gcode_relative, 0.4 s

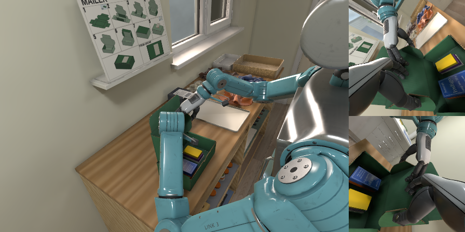R 507 -60 180, 35 3 -94, 37 91 16, 67, tips 16 6 124, 21 87 126, 4 88 125. L 503 59 181, 35 1 -94, -44 89 -16, 68, tips 15 -4 124, 21 -87 126, 4 -86 125. Base. Camera 130 499 686, 49 -65 -58, -82 -57 -6

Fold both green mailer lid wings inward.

T1 G91 G1 X1.5 Y-38.8 Z44.6 A1.6 B0.5 C3.7 S56.3
T1 M100 (thumb) -0.4 7.5 0.0
T1 M100 (index) -0.5 -4.9 -0.5
T1 M100 (middle) -0.1 -3.1 -0.5
T2 G91 G1 X-2.1 Y38.4 Z43.9 A-2.0 B0.2 C-3.7 S62.7
T2 M100 (thumb) -0.9 -2.4 0.3
T2 M100 (index) 0.0 1.5 0.0
T2 M100 (middle) 0.0 1.5 0.0
